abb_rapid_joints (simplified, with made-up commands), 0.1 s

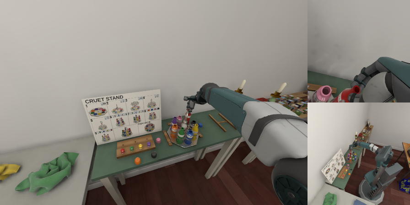R joints -24 11 92 38 10, 583 250 168, 1 12 -99, 96 27 4, 10, tips 16 34 123, 24 59 126, 7 59 125. Torso joints 399. Base. Camera 18 213 571, 74 38 -55, 46 -89 0
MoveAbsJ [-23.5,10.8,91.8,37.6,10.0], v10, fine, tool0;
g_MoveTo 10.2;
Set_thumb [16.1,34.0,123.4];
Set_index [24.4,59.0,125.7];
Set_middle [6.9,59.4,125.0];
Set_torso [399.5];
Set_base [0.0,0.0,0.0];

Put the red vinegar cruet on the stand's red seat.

MoveAbsJ [-23.6,11.6,94.8,34.3,10.0], v150, fine, tool0;
g_MoveTo 0.0;
Set_thumb [16.9,46.7,119.6];
Set_index [22.6,51.1,123.1];
Set_middle [6.4,52.0,122.1];
